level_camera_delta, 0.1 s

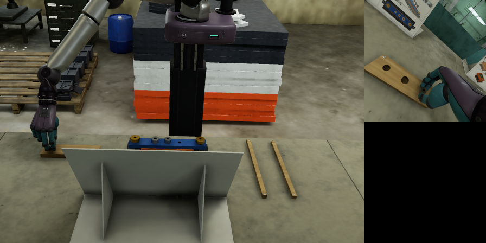R -413 740 1110, 0 100 0, 2 0 -100, 13, tips 16 32 124, 23 60 125, 6 59 126, -10 40 59, -21 40 53. Base. Camera 771, 2 49 87, 100 -4 0

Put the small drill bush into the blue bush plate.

R500492500500500500487t499510497i499496499m501495498r500501499l500500499 B500500500
